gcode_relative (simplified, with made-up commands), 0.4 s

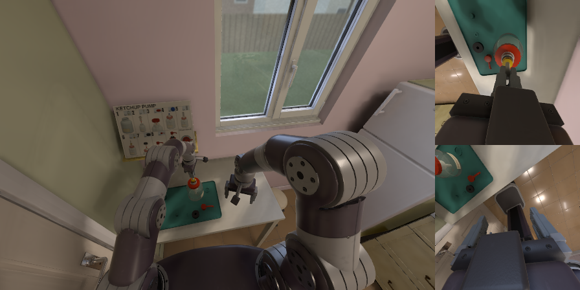R 318 -131 396, 0 1 -100, -33 -94 -1, 94. L 565 90 246, -1 0 -100, 97 -24 -1, 10. Base. Camera 26 -9 979, 73 -7 -68, -10 -99 0

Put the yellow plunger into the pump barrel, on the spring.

T1 G91 G1 X0.3 Y-0.1 Z-0.1
T2 G91 G1 X0.6 Y-0.2 Z-9.2 A0.0 B0.0 C0.0 S0.4
